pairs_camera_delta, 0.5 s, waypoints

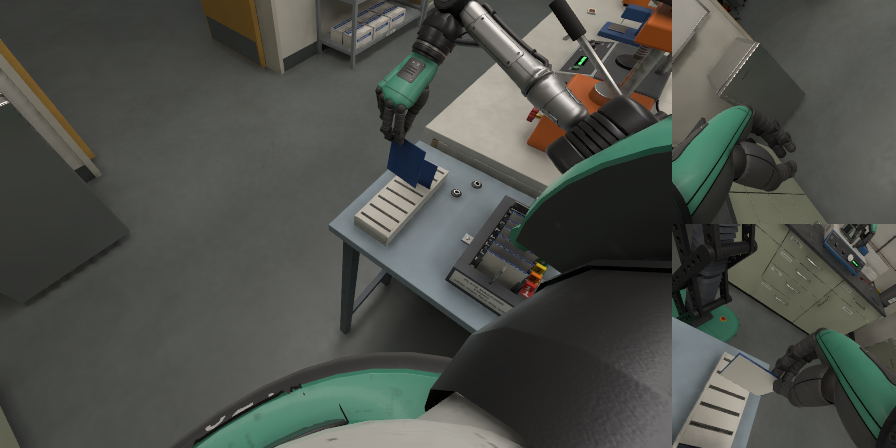R 124 -172 618, -1 58 81, -74 54 -40, 0, tips 15 42 124, 24 54 125, 6 54 125, -10 42 56, -22 42 51. L -550 173 310, -2 58 82, 48 72 -50, 9, tips 14 -35 124, 23 -58 126, 6 -59 125, -10 -41 66, -21 -40 59. Base. Head -29 54. Camera 631, 0 -58 -81

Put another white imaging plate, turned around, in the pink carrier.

R: position x=+48 y=+4 z=-28 rotation rx=-0.5 ry=+17.9 rz=+24.8 grip=+1 thumb thumb_x=+3 thumb_y=+20 thumb_z=-9 index index_x=-2 index_y=-9 index_z=-4 middle middle_x=-1 middle_y=-10 middle_z=-5 ring ring_x=+0 ring_y=-1 ring_z=+1 little little_x=+0 little_y=+0 little_z=+0 | L: position x=+0 y=+0 z=+0 grip=-1 index index_x=+0 index_y=+0 index_z=+0 middle middle_x=+1 middle_y=+0 middle_z=+0 ring ring_x=+0 ring_y=+0 ring_z=+0 little little_x=+0 little_y=+0 little_z=+0
